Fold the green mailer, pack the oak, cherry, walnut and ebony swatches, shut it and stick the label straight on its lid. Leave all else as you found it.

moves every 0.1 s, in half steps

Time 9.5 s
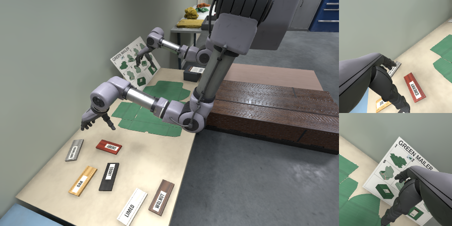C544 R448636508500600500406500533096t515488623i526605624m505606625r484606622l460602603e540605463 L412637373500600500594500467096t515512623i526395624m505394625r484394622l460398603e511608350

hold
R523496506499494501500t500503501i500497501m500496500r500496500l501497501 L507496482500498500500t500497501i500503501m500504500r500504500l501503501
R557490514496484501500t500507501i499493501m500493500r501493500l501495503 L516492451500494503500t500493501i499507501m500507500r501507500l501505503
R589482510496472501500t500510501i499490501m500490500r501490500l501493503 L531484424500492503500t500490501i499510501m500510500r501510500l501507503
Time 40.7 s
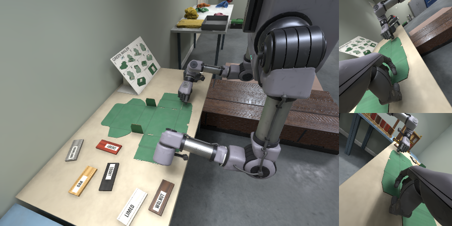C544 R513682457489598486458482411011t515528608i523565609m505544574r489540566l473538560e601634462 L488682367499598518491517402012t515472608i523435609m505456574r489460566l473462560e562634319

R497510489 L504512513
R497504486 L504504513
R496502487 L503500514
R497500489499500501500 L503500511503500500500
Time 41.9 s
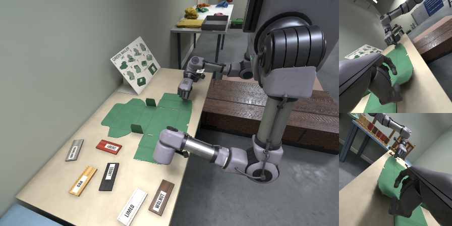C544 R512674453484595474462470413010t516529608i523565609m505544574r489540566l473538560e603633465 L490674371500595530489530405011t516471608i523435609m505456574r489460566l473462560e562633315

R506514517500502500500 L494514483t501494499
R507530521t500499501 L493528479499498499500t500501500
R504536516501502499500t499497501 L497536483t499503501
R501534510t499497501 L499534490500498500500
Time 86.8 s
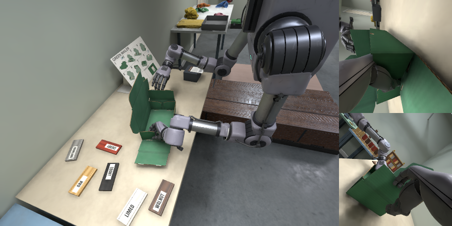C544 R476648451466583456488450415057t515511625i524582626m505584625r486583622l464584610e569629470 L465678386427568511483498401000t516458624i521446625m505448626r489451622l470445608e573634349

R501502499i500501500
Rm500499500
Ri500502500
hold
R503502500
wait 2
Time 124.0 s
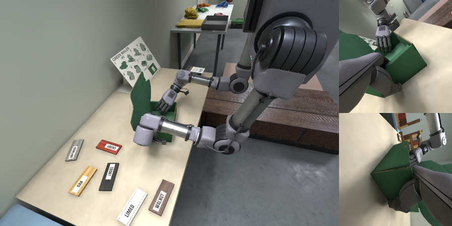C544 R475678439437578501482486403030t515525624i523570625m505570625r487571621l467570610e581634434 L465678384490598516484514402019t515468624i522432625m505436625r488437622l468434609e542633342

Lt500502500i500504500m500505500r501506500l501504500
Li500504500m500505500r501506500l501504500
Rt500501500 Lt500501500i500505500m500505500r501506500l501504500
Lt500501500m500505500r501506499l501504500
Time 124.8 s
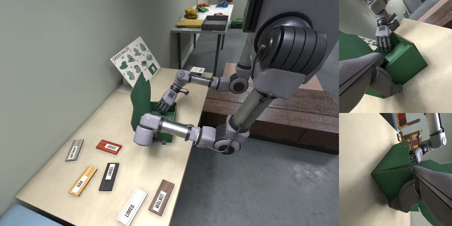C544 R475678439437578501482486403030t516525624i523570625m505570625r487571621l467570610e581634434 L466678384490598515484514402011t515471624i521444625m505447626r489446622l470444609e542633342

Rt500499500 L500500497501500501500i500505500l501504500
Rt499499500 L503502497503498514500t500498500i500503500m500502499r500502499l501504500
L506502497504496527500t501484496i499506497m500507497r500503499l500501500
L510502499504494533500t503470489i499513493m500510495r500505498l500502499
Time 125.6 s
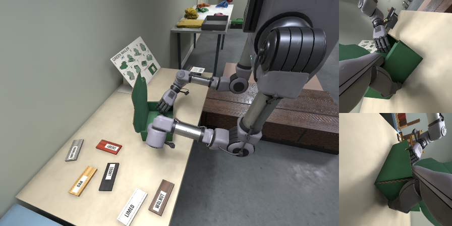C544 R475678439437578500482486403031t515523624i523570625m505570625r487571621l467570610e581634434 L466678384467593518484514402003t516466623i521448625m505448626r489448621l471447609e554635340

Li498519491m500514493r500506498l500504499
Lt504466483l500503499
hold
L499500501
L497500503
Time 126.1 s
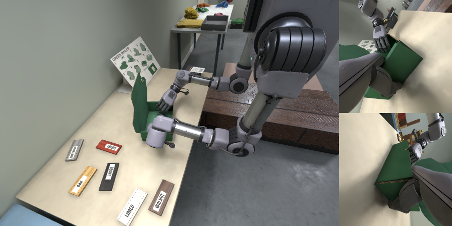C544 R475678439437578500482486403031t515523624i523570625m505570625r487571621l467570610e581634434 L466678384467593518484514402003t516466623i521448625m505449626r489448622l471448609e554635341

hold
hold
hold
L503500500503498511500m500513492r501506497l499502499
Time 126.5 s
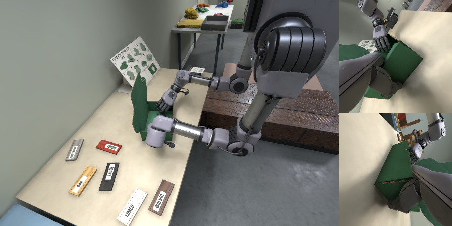C544 R475678439437578500483486403032t515523624i523570625m505570625r487571621l467570610e581634434 L466678384466592518484514402003t516466623i521448625m505449626r489448622l471448609e554635341

Rt500501501 L504500499504496521500
L507502499504494524500
L506504500504494524500
Rt500501500 L506504500504496527500
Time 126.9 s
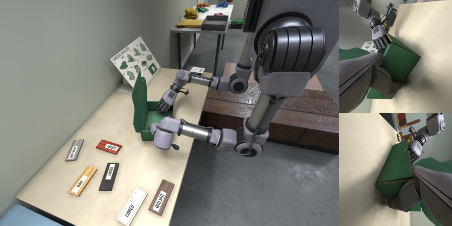C544 R474678439437578500483486403031t515524625i523570625m505570625r487571621l467570610e581634434 L466678384451585519485513402003t515467623i521449625m505449626r489448622l471447609e561636340

L506506500504496527500i499517491r501507497l499502499
Ri500499500 L507510499506496528500
Rt500501499 L507516499506496528500
L506518497504498521500t504463482m500512493l500501500
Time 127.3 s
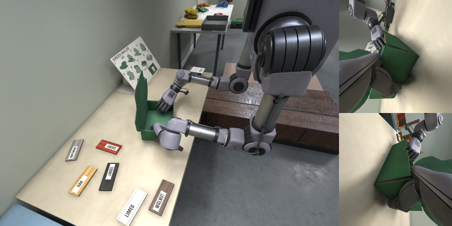C544 R474678439437577500483485403031t515524625i523571625m505570625r487571621l467570610e581634434 L466677384439578518488513402003t516467624i521449624m505449626r489448622l470446609e569635341

hold
hold
L504520499
Rt501500500
Ri500498500 Lt504467485i499515493m500511494r501507497
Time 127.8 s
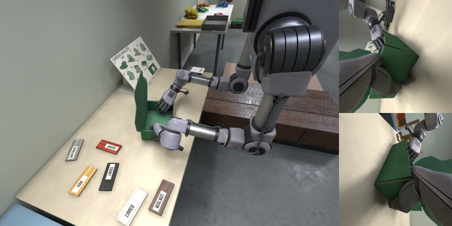C544 R474678439437577500483485403031t515524624i523571625m505570625r487571621l467570610e581634434 L466677384440578517488513402003t515467624i521449624m505449626r489448623l470445609e569635341

L504522499t503474490i499511495m500509495r500506497
Rt499500500 Lt502479493i499508497m500508496r500505498
L506524500t501482494i499507497m500507496l500501500
Ri500498500 L506526500t501485496i500505498m500506497r500504498
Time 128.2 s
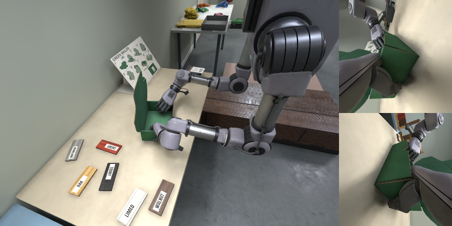C544 R474678439437577500483486403031t515524624i523570625m505570625r487571621l467570610e581634434 L466677384440578518488513402004t516468624i521449624m505449626r489448623l470445609e569635341

L507528499t501486496
Lt500487497i500504499m500505497
Lt500488497i500503499l500502500
Lt499489497
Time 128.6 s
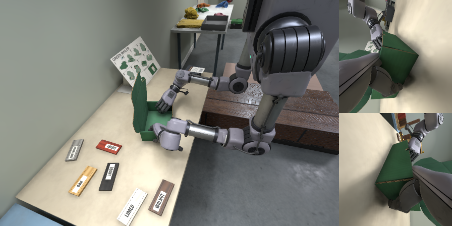C544 R474678439437577500482486403030t515524624i522569625m505570625r487571621l467570610e581634434 L466678384440578518488513402005t517469624i521449625m505449626r489448622l470446610e569635341

hold
Lt499490497i500502499m500504498r500503499l500502499
Ll500503499
Ri500501500 Ll500502499
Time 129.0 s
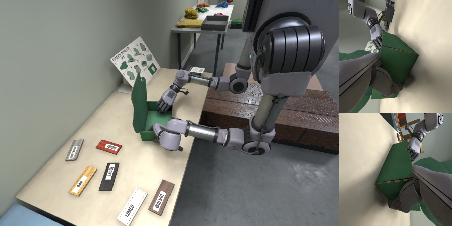C544 R474678439437578500482486403030t515524624i522569625m505570625r487571621l467570610e581634434 L466678384440578518488514402006t517469624i521449624m505449626r489448623l471446609e569635341

L510528499l500501500
L510530499
hold
Ll500502499
hold
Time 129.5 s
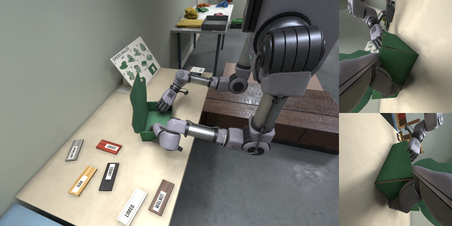C544 R474678439437578500482486403031t515524624i523570625m505570625r487571621l467570610e581634434 L465678384440578518488514402006t517469624i521449624m505449626r489448623l471446609e569635341

hold
L511520497501504513500
L511514497503506508500
L510506499503506506500
L508502497501504504500l500501500
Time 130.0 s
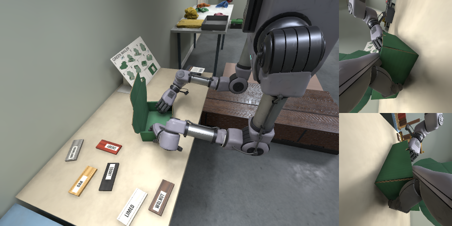C544 R474678439437578500482486403031t515524624i523570625m505570625r487571621l467570610e581635434 L466678384442580518487513402006t516470624i521449624m505449626r489448623l471447609e568636341

L506500500
hold
hold
hold
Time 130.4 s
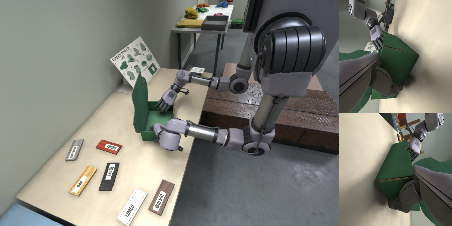C544 R475678439437578500482486403031t515524624i523570625m505570625r487571621l467570610e581634434 L467678384441579519487513402006t516470624i521449624m505449626r489448623l471446609e568636341

R501500501499486499500 Lt500495499i500501500m500502499r500501499
R500496503499474496500 L501504499501502501500t500499500i500499500m500500501r500500501l500500499
R501488507499478493500 Lt500501500m500499500r500499500l500499500
R503482506499490490500 L500502500501500501500i500499500
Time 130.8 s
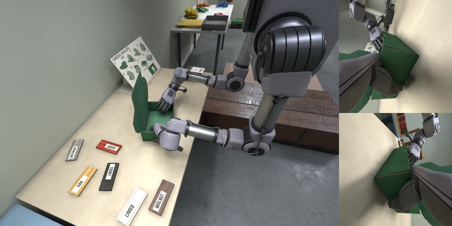C544 R475677439439579492494486401031t515524624i523570625m505570625r487571621l467570610e577634439 L467678384441579519486513402008t517471625i521448624m505448627r489448623l470446609e568636341

R508470503496496482500 L503500500501492501500t500500499i500499500m500499499r500499499l500498500
R508456506494496475500 L503496500501484499500t500501500i500498500m500498500r500498500
R508444511493496470500 L501490501501488496500t500505500i501494500m500495500r500495500l499495500
R508438511493494467500 L501482499501496493500t499508500i501488501m500489500r499492499l498491500
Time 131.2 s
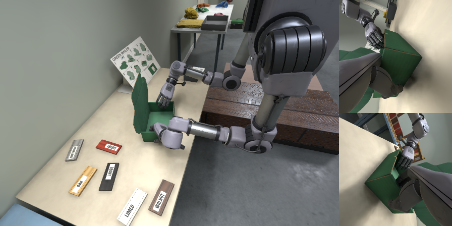C544 R477669440453587488494483402031t514524624i523570625m505570625r487571621l467570610e572634442 L467677384442580515494514401013t516473625i521445624m505446626r489445623l470443609e570635343

R508438508492494466500 L504468496503502483500t499509500i501486501m500485500r499488499l497487500
R507446507492494469500 L507456493503504475500t499509500i501486501m500485500r499486500
R504466507494496480500 L507444490503506469500t499509500i501487500m500486499r499484500l498489500
L507440490504506467500t500510500i501488500m500488499r499486500l497488500
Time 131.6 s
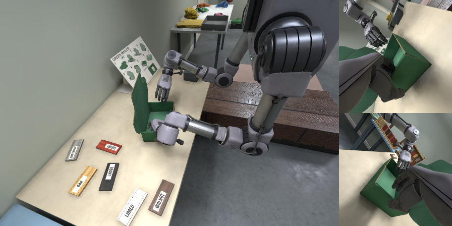C544 R479658442472594482494480402031t514524624i523570625m505570625r487571621l467570610e564631447 L469668383455588518494517402042t515484625i523428626m505428626r487429622l467429609e565636340

L508440489504506467500t500510500i501489500m500489500r499488500l497487500
L510444490504506467500t500511500i501489500m500489500r499489500l497488500
L506464494501504479500t500511500i501489500m500489500r499489500
R500500500 Lt500511500i501489500m500489500r499489500l499494499
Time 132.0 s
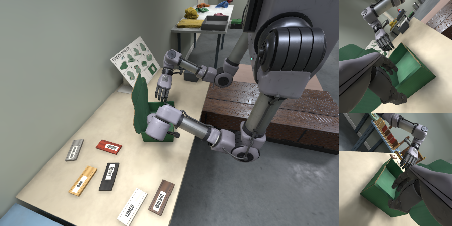C544 R479658442473594481494479402031t514524624i523570625m505570625r487571621l467570610e564631447 L471658381475594521494520402070t515498625i524413626m505413625r486413622l464413609e556636335

Lt500510500i501490500m500490500r499490500l499493498
L500502500501500499500l499493498
L499500499t500501500l499495498
Lt500498500
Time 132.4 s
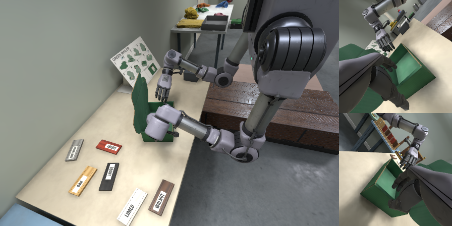C544 R480658442473594481494479402031t514524624i523570625m505570625r487571621l467570610e564631447 L471658381476595521494521402089t515507624i525403626m505404625r485403622l462406607e555635334

Lt500497500
hold
Lt500498500
R497500500
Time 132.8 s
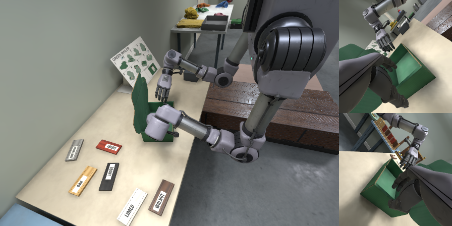C544 R480658442473594481494479402031t514524624i523570625m505570625r487571621l467570610e564631447 L471658381476595522494521402085t515504625i525403626m505403625r485403622l462406607e555635334

hold
hold
hold
R506492508499516493500 L524492493510492493500
R513484518496532484500 L547484484518482487500
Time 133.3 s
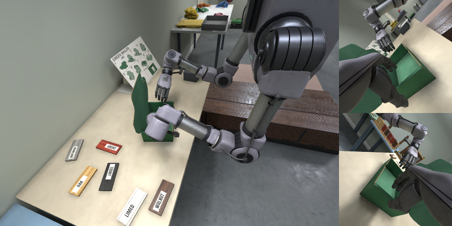C544 R479657443473595482490479403031t514524624i523570625m505570625r487571621l467570610e564631447 L473657381477594523497523403085t515503625i525403626m505403625r485403622l462406607e557635332

R521480524493544482500 L566478476524476482500
R523480531494550480500 L572476476525476477500
R520480534494552480500 L569474479525480477500
R518480535496552482500 L561478482521482479500
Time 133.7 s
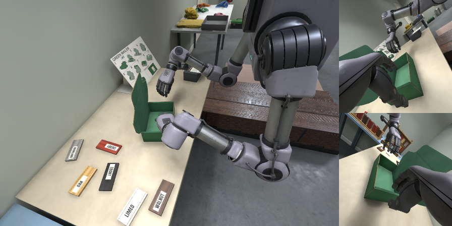C544 R484653449482597486455479413031t514524624i523570625m505570625r487571621l467570610e572634450 L487652377486592536517539409085t515503625i525403626m505403625r485403622l462406607e571632313

R518484533497548483500 L537486489513490487500
R516488530497540486500
R507492518499524493500
hold
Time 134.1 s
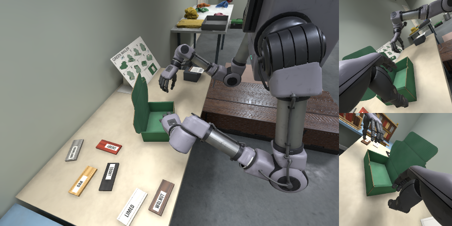C544 R487650455488598488431483430031t514524624i523570625m505570625r487571621l467570610e578635451 L492650376489591541523542412085t515503625i525403626m505403625r485403622l462406607e575629306

R501500499
hold
B501500499
B504500490
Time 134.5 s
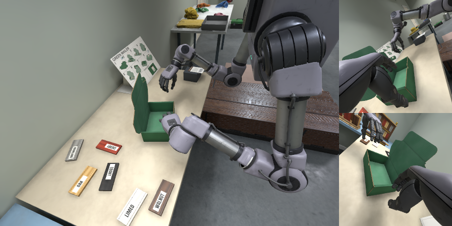C544 R488650455487598488431483430031t514524624i523570625m505570625r487571621l467570610e578635451 L492650376489591541523542412085t515503625i525403626m505403625r485403622l462406607e575629306

B510501474
L499500501 B516502457
B521503443
B524503435
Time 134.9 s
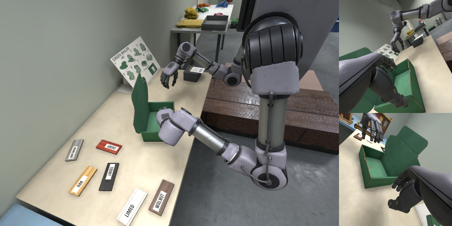C544 R489650466486598489423482438031t514524624i523570625m505570625r487571621l467570610e579635453 L485650387493591542513542410085t515503625i525403626m505403625r485403622l462406607e561629309

B525503433
B523503440
B518502452
B512501467
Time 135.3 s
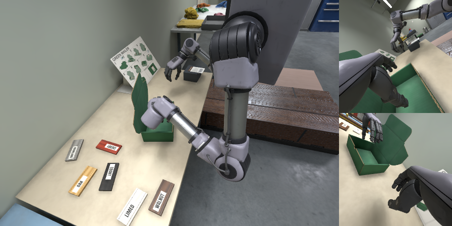C544 R495650484484598492414482452031t514524624i523570625m505570625r487571621l467570610e581635455 L477650406501591542497542409085t515503625i525403626m505403625r485403622l462406607e537629317

B505500486
hold
hold
hold
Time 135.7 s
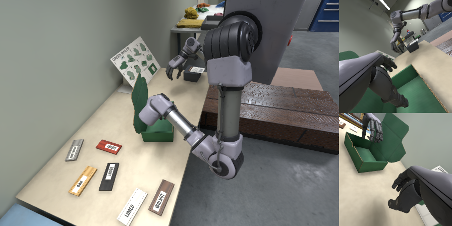C544 R496650486484598492413483455031t514524624i523570625m505570625r487571621l467570610e581635455 L476650409502591542495542409085t515503625i525403626m505403625r485403622l462406607e534629318

hold
L499504484496482490500
L496508465490464479500
L496512451489452472500
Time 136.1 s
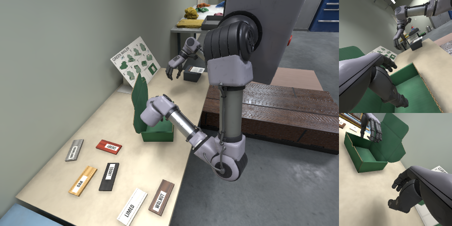C544 R496650486484598492413483455031t514524624i523570625m505570625r487571621l467570610e581635455 L476651406504592540510539409085t515503625i525403626m505403625r485403622l462406607e537627314

L494512446490448470500
L494512443492444472500
L496514439492446475500
L496516436494446477500
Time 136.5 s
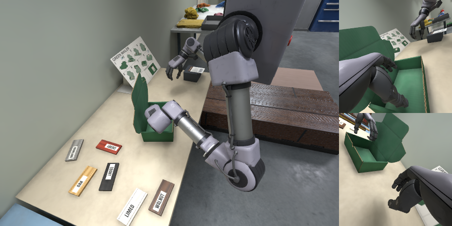C544 R496650486484598492413483455031t514524624i523570625m505570625r487571621l467570610e581635455 L475654394508593536550527418085t515503625i525403626m505403625r485403622l462406607e544620304

L496516431494446480500
L494518429493448484500
L492520429490450487500
L486524424484450490500
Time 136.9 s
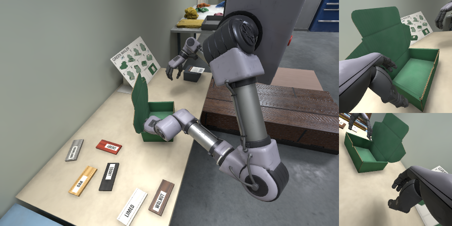C544 R496650486484598492413483455031t514524624i523570625m505570625r487571621l467570610e581635455 L474657380507593535580516442085t515503625i525403626m505403625r485403622l462406607e551612295

L477526421480454492500
L462532417473458493500
L443534418469466494500
L417528439463492497500
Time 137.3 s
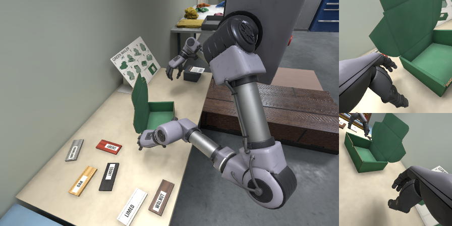C544 R496650486484598492413483455031t514524624i523570625m505570625r487571621l467570610e581635455 L466664362504598520594503466085t515503625i525403626m505403625r485403622l462406607e547607289

L398518466463518500500
L394506493467536501500
L412498508475544500500
L424494517480548500500
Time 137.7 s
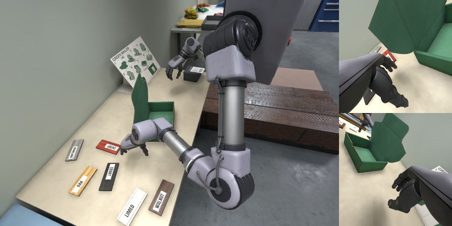C544 R496650486484598493413483455031t514524624i523570625m505570625r487571621l467570610e581635455 L446666358506600497585493448085t515503625i525403626m505403625r485403622l462406607e525611292

L431492518484548499500
L434492521489548497500
L438492523492548497500
L439492524494548497500
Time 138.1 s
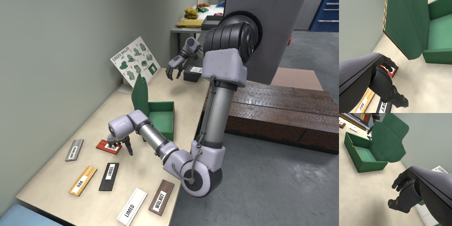C544 R496650486484598493413483455031t514524624i523570625m505570625r487571621l467570610e581635455 L432664362505599486562486423085t515503625i525403626m505403625r485403622l462406607e509616301

L442494524496548496500
L442494524499550496500
L442496524501552496500
L446498523503552494500
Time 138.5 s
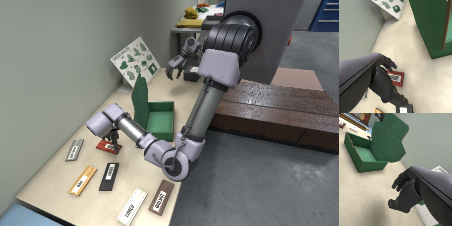C544 R496650486484598493413483455031t514524624i523570625m505570625r487571621l467570610e581635455 L420663367503599484530484406085t515503625i525403626m505403625r485403622l462406607e495618314

L451498524506550494500
L453500524508550494500
L456504521511550497500
L458508520513548499500
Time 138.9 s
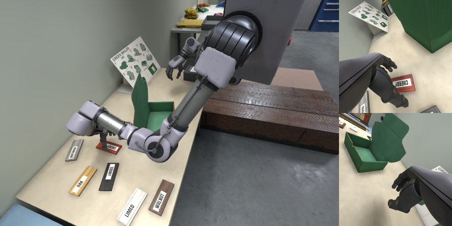C544 R496650486484598493413483455031t514524624i523570625m505570625r487571621l467570610e581635455 L410663372502599489494489401085t515503625i525403626m505403625r485403622l462406607e481616329

L465510516514544500500
L472510514514540500500
L480514511513530501500
L489530506507518501500
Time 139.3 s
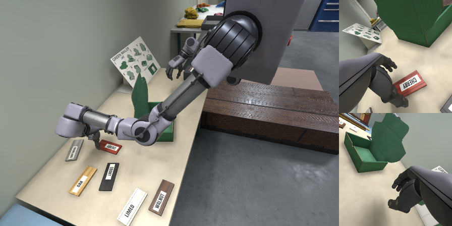C544 R496650486484598493413483455031t514524624i523570625m505570625r487571621l467570610e581635455 L404666376500600499466499406085t515503625i525403626m505403625r485403622l462406607e471610341

L497542500
L503530500
L501512499
hold
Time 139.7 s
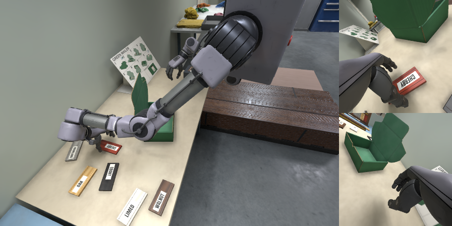C544 R496650486484598493413483455031t514524624i523570625m505570625r487571621l467570610e581635455 L404672376500600500463500407085t515503625i525403626m505403625r485403622l462406607e469609344

hold
hold
L500500500
hold
L499498499
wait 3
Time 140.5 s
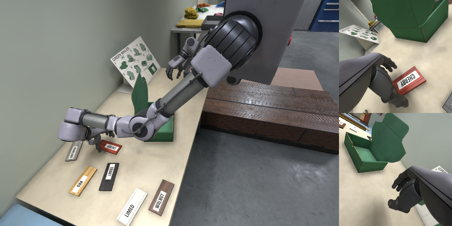C544 R496650486484598492413483455031t514524624i523570625m505570625r487571621l467570610e581635455 L404671376500600500463500407085t515503625i525403626m505403625r485403622l462406607e469609344

L501516501500502500500t500498500i500503500m500503500r500503500l501504501
L503532503t500494500i499506500m500507500r501506500l501507502
L503538503500502500500t500491500i499509500m500510500r501509500l502508502
L501532501t500490500i499510500m500511500r501510500l501507500
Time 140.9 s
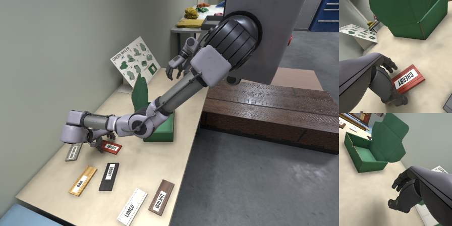C544 R496650486484598493413483455031t514524624i523570625m505570625r487571621l467570610e581635455 L404677376500600500462500407073t515497625i524410626m505410625r485409622l464416610e468608347

L500520500t500490500i499510500m500511500r501510500l501507499
L500512500t500490500i499510500m500510500r501511500
Lt500491500i500504500m500505500r500505500l500500499
Lt500503500m500500499r500505500l500501500
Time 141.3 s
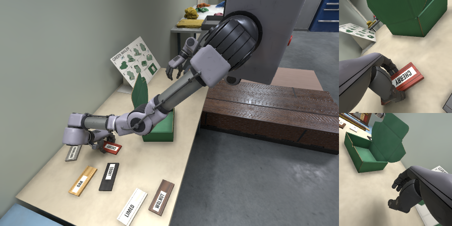C544 R496650486484598493413483455031t514524624i523570625m505570625r487571621l467570610e581635455 L404679376500600500462500407053t515488625i524420626m505420626r486421622l465422609e467607349

Lt501488498i500507499m500504499r500502499l501503500
Lt502472494i499515497m500508498r500504499
Lt503460489i498520496m500511498r500505499
hold
Lt503461489i498522495m500514497l500502500
Lt503464490i498522496l501503500
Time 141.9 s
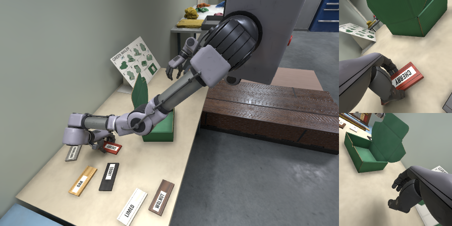C544 R496650486484598492413483455031t514524624i523570625m505570625r487571621l467570610e581635455 L404680376500600500462500407050t515486624i523421625m505421625r486422622l466427610e467607349

Lt502467492i498520497m500513498r500504500
Lt502471493i499517497m500511498
L499494499t501475495i499515498m500510498r500503500
L500484500t501478496i499513498m500509498
L500466500t501480497i499512498m500508498
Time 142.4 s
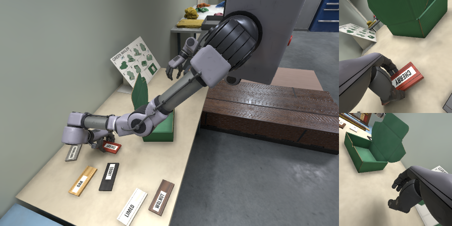C544 R496650486484598492413483455031t514524624i523570625m505570625r487571621l467570610e581635455 L404677376500600500462500407051t515487624i523421626m505421626r486422622l467428610e468608348

L500458500t501482497i499511498
L499468499t502481497
L500488500t502477496i499512498m500509498
Lt502472495i499514498
